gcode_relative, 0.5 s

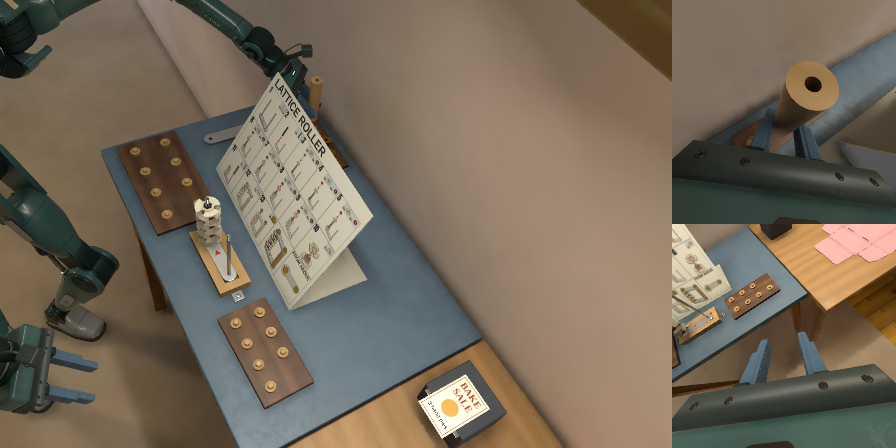R 541 -256 217, 61 35 -71, 50 -87 0, 39. L 569 578 102, 70 10 -70, 13 -99 -1, 27. Base. Camera 904 -462 1131, -12 58 -81, 92 37 13

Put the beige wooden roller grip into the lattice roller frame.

T2 G91 G1 X-90.5 Y-19.0 Z67.9 A-0.2 B0.4 C1.4 S0.1
